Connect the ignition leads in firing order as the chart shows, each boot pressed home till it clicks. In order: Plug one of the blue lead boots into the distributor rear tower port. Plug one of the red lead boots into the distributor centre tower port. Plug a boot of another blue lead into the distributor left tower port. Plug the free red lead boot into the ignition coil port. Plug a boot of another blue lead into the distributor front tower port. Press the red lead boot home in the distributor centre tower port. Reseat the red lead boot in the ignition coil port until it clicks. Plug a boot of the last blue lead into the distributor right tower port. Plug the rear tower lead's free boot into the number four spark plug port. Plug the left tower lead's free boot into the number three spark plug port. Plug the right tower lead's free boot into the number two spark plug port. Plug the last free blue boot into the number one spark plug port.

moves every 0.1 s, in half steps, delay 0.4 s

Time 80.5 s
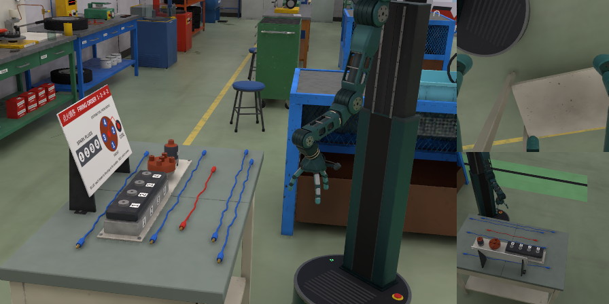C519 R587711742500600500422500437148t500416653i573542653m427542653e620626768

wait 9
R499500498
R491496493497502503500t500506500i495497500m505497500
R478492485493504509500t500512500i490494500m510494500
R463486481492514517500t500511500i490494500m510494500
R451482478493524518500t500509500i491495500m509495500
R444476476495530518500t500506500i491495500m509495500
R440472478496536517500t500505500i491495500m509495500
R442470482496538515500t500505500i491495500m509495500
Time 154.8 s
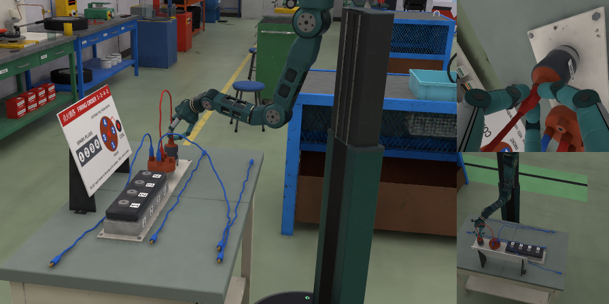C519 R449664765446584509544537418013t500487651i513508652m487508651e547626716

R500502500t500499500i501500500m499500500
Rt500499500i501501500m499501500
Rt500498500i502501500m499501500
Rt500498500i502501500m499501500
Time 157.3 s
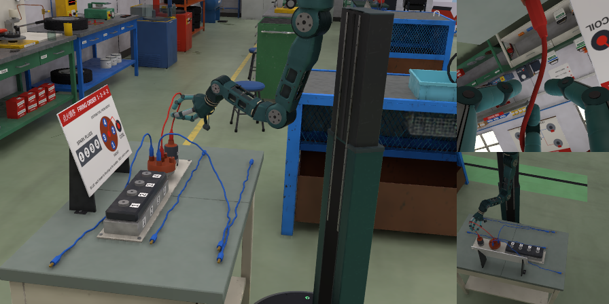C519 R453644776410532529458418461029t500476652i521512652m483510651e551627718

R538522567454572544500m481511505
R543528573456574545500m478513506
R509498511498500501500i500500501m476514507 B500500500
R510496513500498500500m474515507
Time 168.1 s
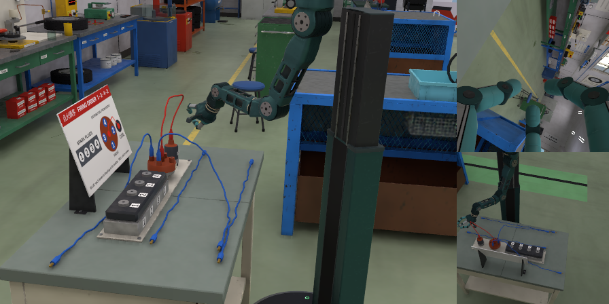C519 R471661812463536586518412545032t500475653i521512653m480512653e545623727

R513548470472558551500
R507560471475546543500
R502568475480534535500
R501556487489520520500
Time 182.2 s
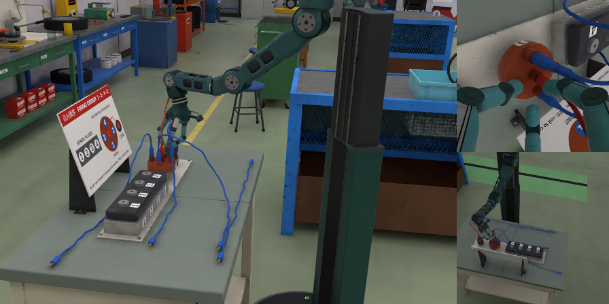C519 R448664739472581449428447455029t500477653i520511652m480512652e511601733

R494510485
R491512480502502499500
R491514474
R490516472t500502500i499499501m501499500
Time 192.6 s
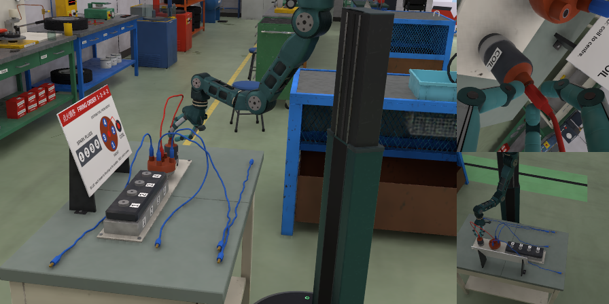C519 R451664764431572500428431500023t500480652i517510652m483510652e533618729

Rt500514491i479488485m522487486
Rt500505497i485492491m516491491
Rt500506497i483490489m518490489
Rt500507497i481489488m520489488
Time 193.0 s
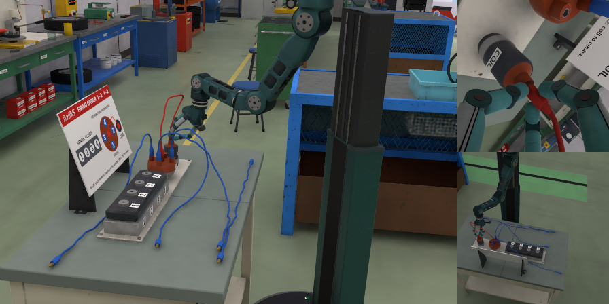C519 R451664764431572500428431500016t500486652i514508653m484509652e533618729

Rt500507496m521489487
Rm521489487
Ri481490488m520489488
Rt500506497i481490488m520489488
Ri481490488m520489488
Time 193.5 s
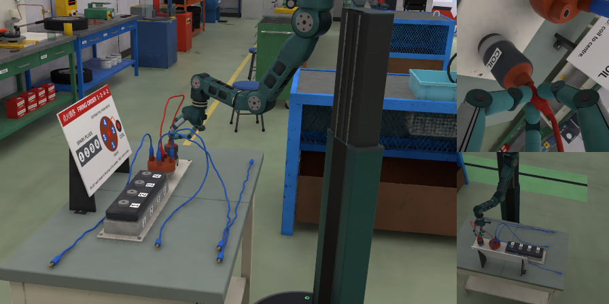C519 R450664764431572500428431500012t500490649i513508651m486508652e533618729

Ri481490488m521489488
Ri481490488m521489488
Ri481490488m521490488
R502496499i481490488m521490488
R502494499i481491488m520490488
R500490500i480490487m522489486
R501484502t500509495i477489485m524488484
R503478501t500511494i475488483m526487482
R502478499i474487482m528486481
R502486499i474487482m528486481
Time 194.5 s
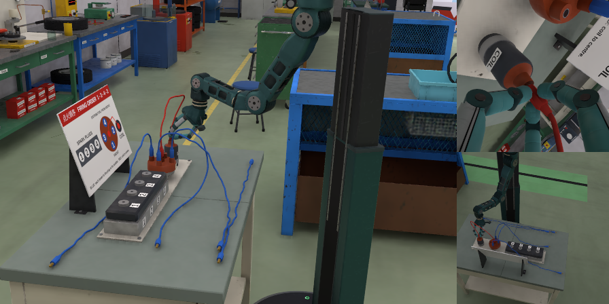C519 R451664764431572500428431500012t500490649i513508651m485508652e533618729

R500490500t500505498i480491488m522490487
R498492501t500504498i481492489m520491488
R500494500t500504498i481492489m520491488
Ri481492489m520492488
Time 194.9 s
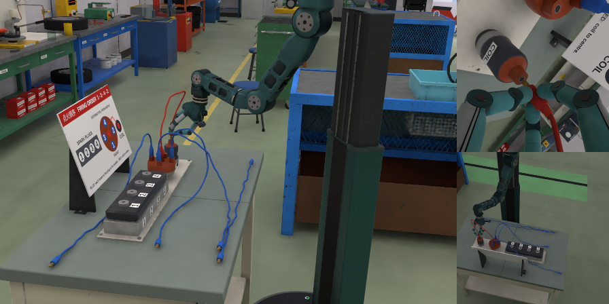C519 R451660764431572500428431500011t500491649i513507651m486508651e533618729

Rt500504498i481492489m520492488
Ri482493489m520492488
Ri482493489m520492488
Ri482493489m520492488
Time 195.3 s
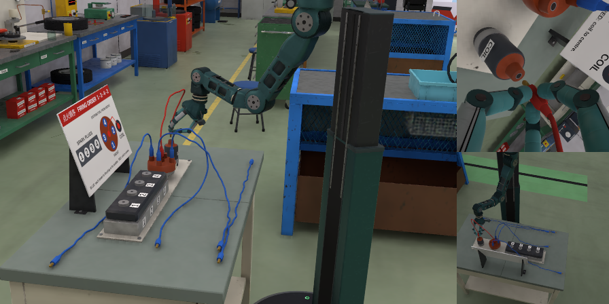C519 R451658765431572500428431500011t500490649i513508651m486508651e532617729

R498500501i481493489m521492488
R498500501501496497500i481493489m521492488
R497502499502492495500i481493489m521492488
R496504500501490493500i481493489m521492488
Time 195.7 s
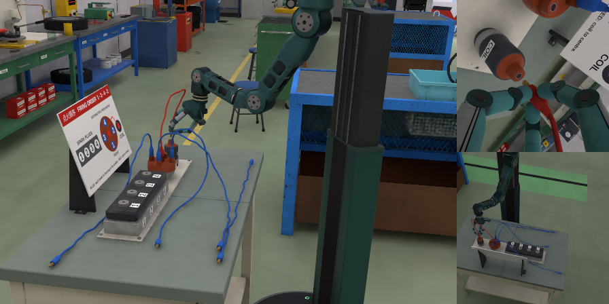C519 R451658764431572500428431500012t500490649i513508651m486508651e532618729

R496504502500488491500i481493489m521492488
R496504502502488490500i481493489m521492488
R496508502501492493500i480493488m522493487
R500512500500494496500i480493488m522493487
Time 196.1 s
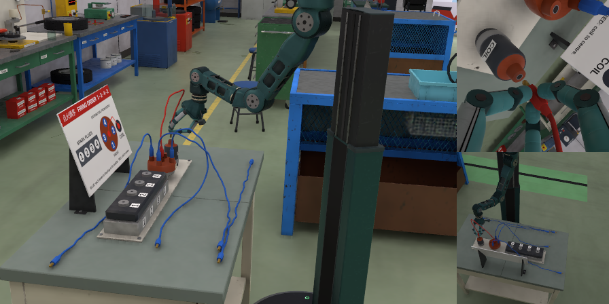C519 R450659764433574497426433496011t500490649i513508651m486508651e530616730

R500510500t500503498i480493488m522493487
R500510500i480493488m522493487
R500508500i480493488m522492487
R500508500t500506498i478492487m525491485
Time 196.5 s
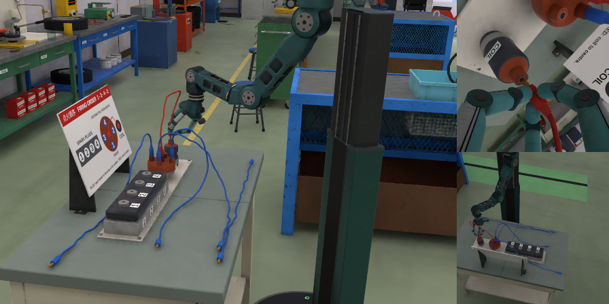C519 R450661765437578493423437491011t500490649i513508651m486508651e528614732

Rt500509496i474489483m528489481
Rt500511494i471488480m531487478
Rt500511494i470487479m532487477
Ri471488480m531487478
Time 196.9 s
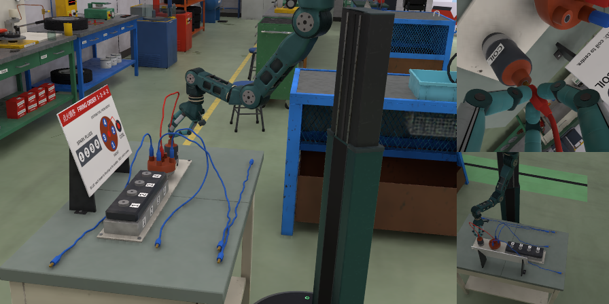C519 R450662765438578493423437490011t500490649i513508651m486508651e528614732

Rt500509495i472488481m530488479
R497506499i472489481m530488479
R497508499i472488481m530488479
R497512499i472488481m530488479
R497518499i471488480m531488478
R497518499i471488480m531488478
R497522499t500508496i471488480m531488478
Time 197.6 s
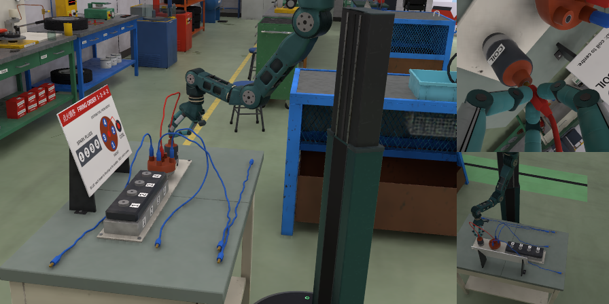C519 R450663765438578493423437490011t500491649i513507651m486508651e528614732

R496526500i471488480m531488478
R495528498t500508496i471488480m532487477
Rt500514491i474485481m527485481
R495518498
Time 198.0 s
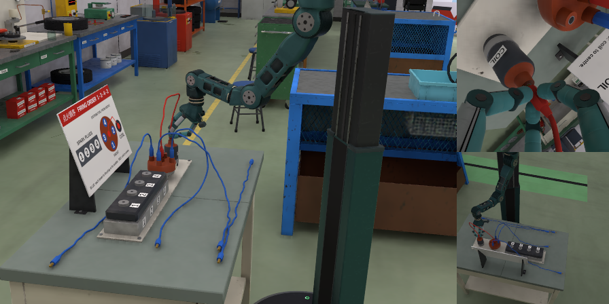C519 R450664765437578493423437490010t500491649i513507651m486508651e528614732

R496510500
R497502499t500515491i473484480m528484480
R497496499
R497492499499500498500t500515490i472484479m529483478
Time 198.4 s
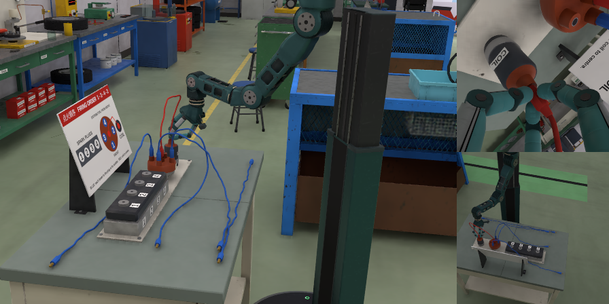C519 R450665765437577493423437490010t500491648i513507651m486508651e528614732

hold
hold
hold
R498498501t500512493i477487485m524486484
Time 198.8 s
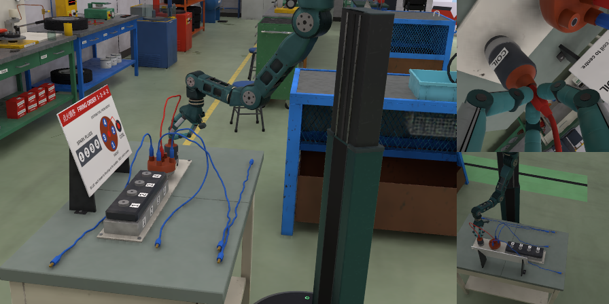C519 R450665765438578493422438490010t500491648i513507651m486508651e528614732

R500500500t500505497i491495495m510494495
Rt500499500i501500500m499500500
Rt500499500
R498502501t500498500i501501500m499501500
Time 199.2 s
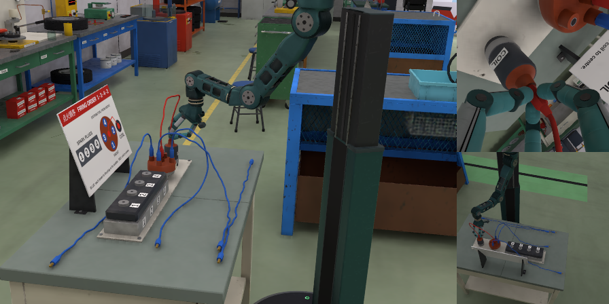C519 R450665765439579493422438490010t500491648i513507651m486508651e528614732

Rt500498500i501501500
Rt500496500i502501499m498501499
R502500499i502501499m497502499
R513498501m498501500
R532492504502500499500t500496502i502501501
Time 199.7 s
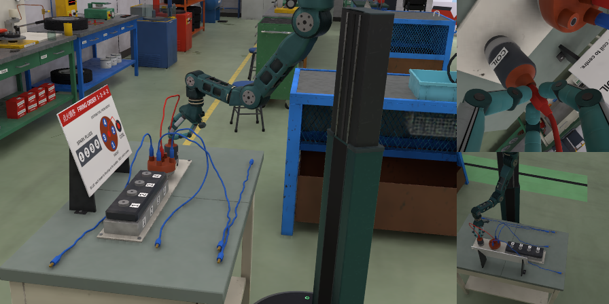C519 R450665765438578493422438490015t500489648i515509651m484509652e528614732

R556478508506496499500t500494502i502501501m499500501
R571462513513490501500t500493503i503502502m498501501
R571442517532476499500t500494502
R567424519551464493500i502501501
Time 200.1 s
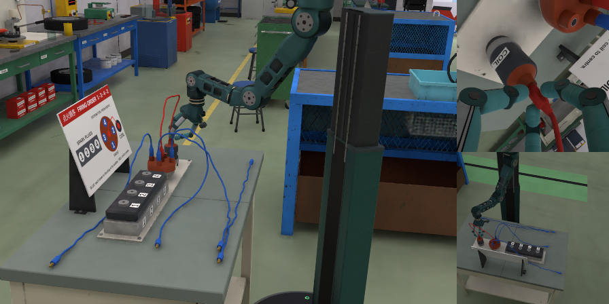C519 R453664765438578493422438490021t500485649i517510651m481511651e530616731

R569416518563462484500t500498501
R578420519568466475500
R593450519561476465500t500499500
R606488517553488455500
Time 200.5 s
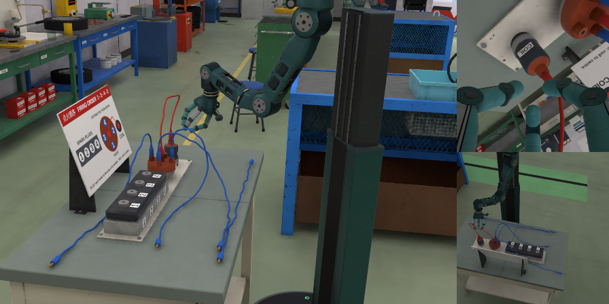C519 R468652769440580502425445463030t500477652i520512652m480512652e539621726

R606526517543496449500
R598558514538498447500
R587580510537492445500
R580590504541484443500
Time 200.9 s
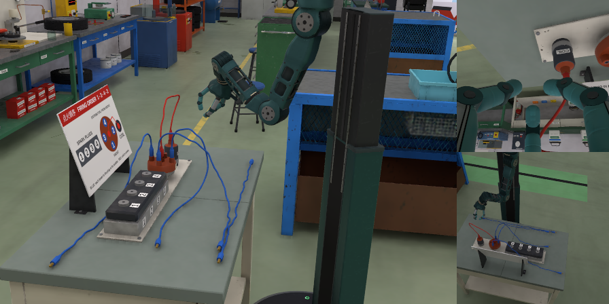C519 R489641774458586529427487433031t500476652i520512653m480512652e547626718

R579592501543476442500
R579592501542472440500
R577588502542470440500
R571582502539470444500
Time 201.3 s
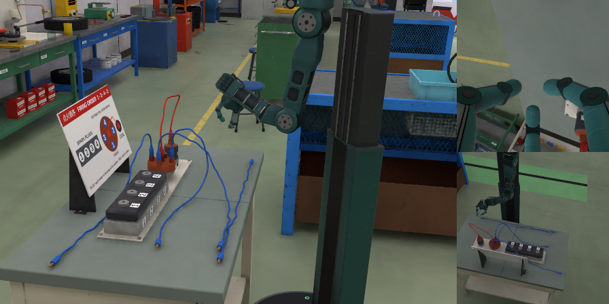C519 R509657777492584553436536432031t500476652i520512653m480512652e562630709

R548576501527476458500
R527568497515486474500
R510550498506494489500
R504534500
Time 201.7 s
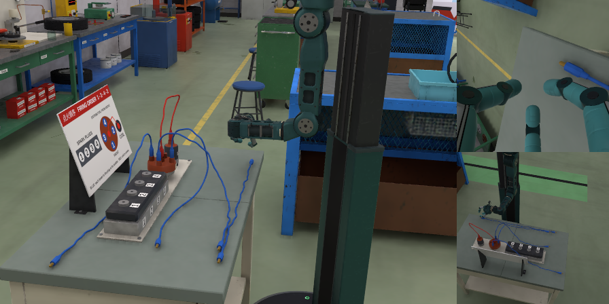C519 R525673777510566574472574438031t500476652i520512653m480512652e573630704

R500516500
R500504500
R502500499
hold
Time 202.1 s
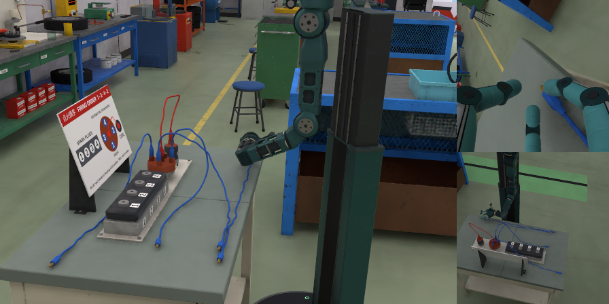C519 R530686777513556582491583445031t500476652i520512653m480512652e573630704

R500500500500498500500
R498502501500496500500
R498504501500494500500
R497506499499488498500
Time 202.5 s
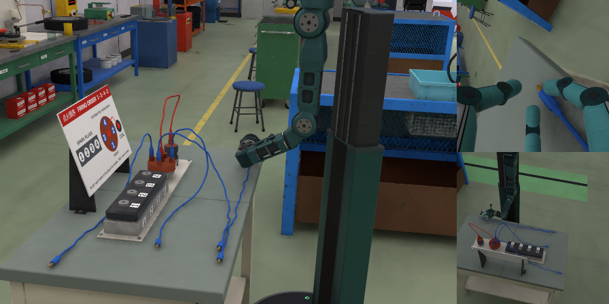C519 R530687777513556582491583445031t500476652i520512653m480512652e572630705

R497510499499484498500
R498516501500486500500
R500522500500490500500
R500522500500494500500
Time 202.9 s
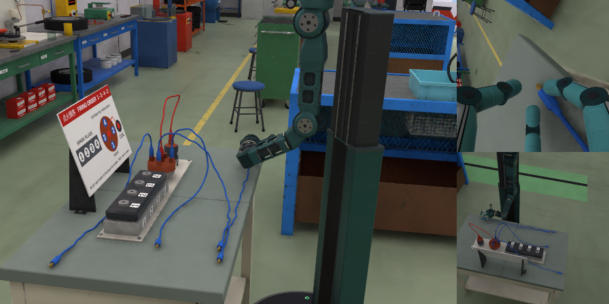C519 R530688778510556582493583444031t500476652i520512653m480512652e573630704

R498516501t500502500i497498500m502499500
R498510501t500508500i495497500m507496500
Rt500510500m505497500
R502506499t500504500i496498500
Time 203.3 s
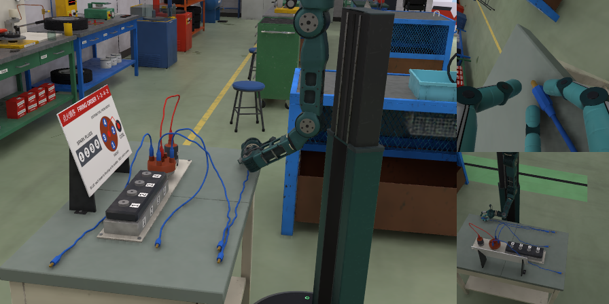C519 R530692778502556583499583444031t500476652i520512653m480512652e574630704

R500506500t500502500i500500501m500500501
Rt500504498i493496497m507496497
R500508500t500512494i484491491m516491491
Rt500518489i476486483m524486483
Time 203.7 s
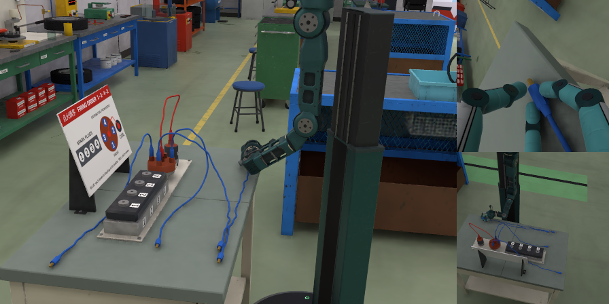C519 R529693778502556583499583444017t500484652i515509652m485509652e573630704

R500508500t500513492i477487484m523487484
Rt500505497i479488486m522488486
R500506500t500505497i478487485m522487485
R500504500t500506497i477487484m523487484
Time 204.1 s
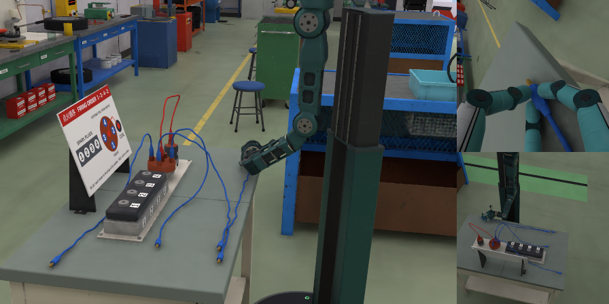C519 R529693777502556583499583444009t500492648i513508652m487508651e572630704

hold
R500502500
R500500500i477487484
R500488500t500505497i477488485m523488485
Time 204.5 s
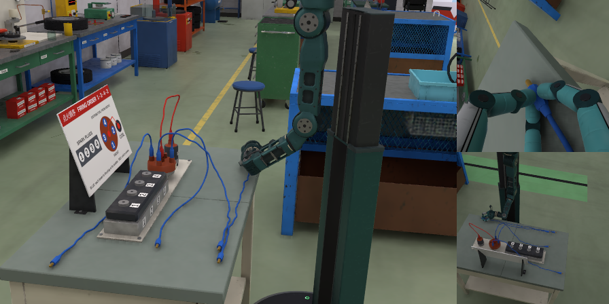C519 R529694778502556583499583444007t500495646i513507651m487508651e572630704

R498472501i478488485m523488485
R493444499499504507500t500504497i478488485m523488485
R485418496497510514500i478488485m523488485
R461402486492516527500t500504498i477488485m523488485
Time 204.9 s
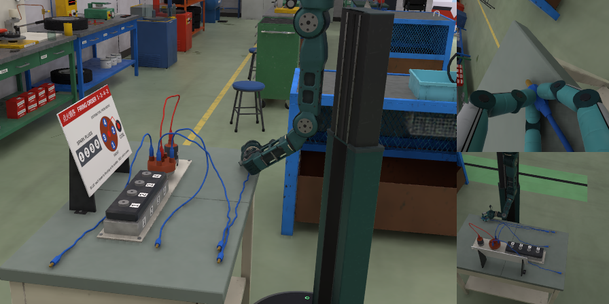C519 R529693778502556583499583444007t500495646i513507651m487508651e574630704

R443396479488522538500i477488484m523488484
R430398474484520538500t500505497i476488484m524488484
R420402471483516531500i476488484m524488484
R417404470481514528500i477489485m523488485
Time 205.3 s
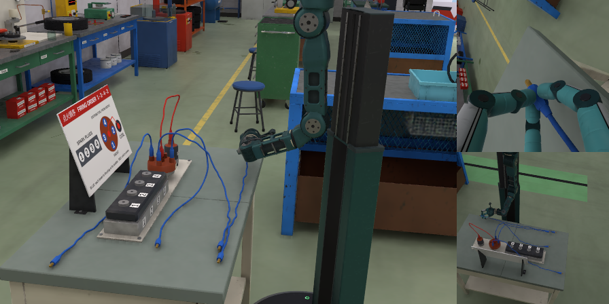C519 R525676776501559581485580442007t500495646i513507651m487508651e579629702

R416408467481512526500t500504498i477489485m523488485
R412418464478506525500i476489484m524489485
R405428461475502522500i476489484m524489485
R396448460468500521500i476489485m524489485
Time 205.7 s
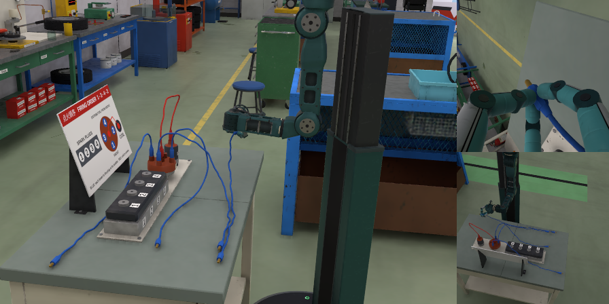C519 R508655770495569573459565436007t500495646i513507651m487508651e569630705

R387470462461496521500i477489485m523489485
R388504468451494519500t500503498i477489485m523489486
R397534473442492517500i477490485m523490485
R414552478437496516500i477489484m523490485
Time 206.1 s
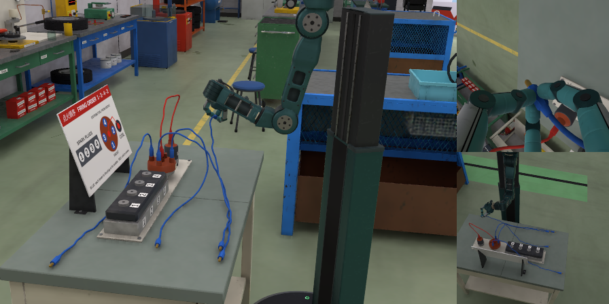C519 R487640761484580558447542426007t500495647i513507651m487508651e547627708

R432562479435500517500i477490484m523490485
R447560477433506516500i476489484m524490485
R455556476433512516500t500504498i476489484m524489485
R458548473438516514500i475489484m525489485
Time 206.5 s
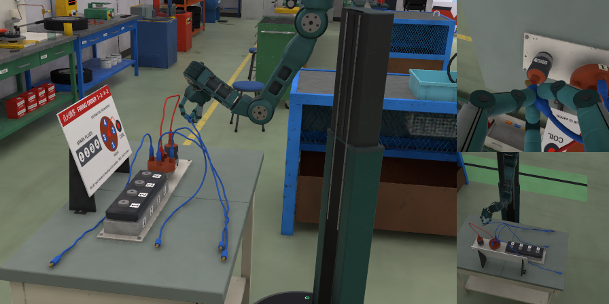C519 R466644754472592527447509415007t500495647i513508651m487508651e533621711

R459542472446516512500i475489483m525489484
R465536474466510508500i476490484m525489484
R475528478486506504500i476490484m524490485
R487516486t500503498i476490484m524490485
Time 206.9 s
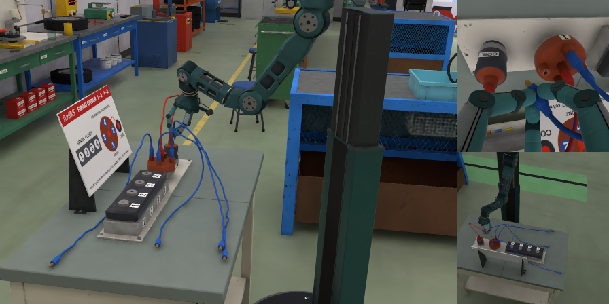C519 R452657746460589479444458429007t500495647i513507651m487508651e525615723

Ri476490485m524490485
R501502502500500500500i476490485m524490485
Ri476490484m524490485
Ri475490484m525490485
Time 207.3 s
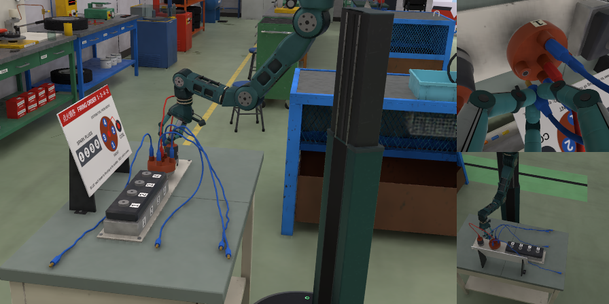C519 R446663741456583467442445439007t500495647i513507651m487508651e523613725

Ri475490483m525490484
Ri475490483m525490484
Ri475490483m525490484
R500502500499500498500i475490483m525490484
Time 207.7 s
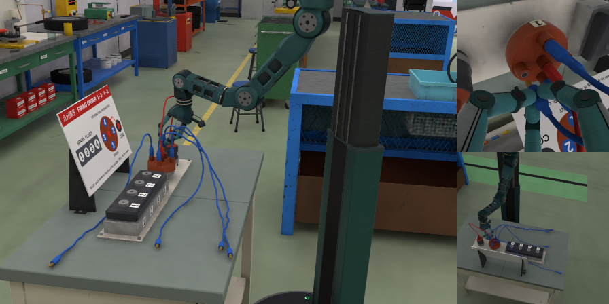C519 R446663741455583467442445439007t500495647i513507651m487508651e522613725

R500506500497500497500i475490483m525490484
R498508501494500496500i474490483m525490484
R498510501494500496500i474490483m525490484
R497512499497500497500i474490483m526490484
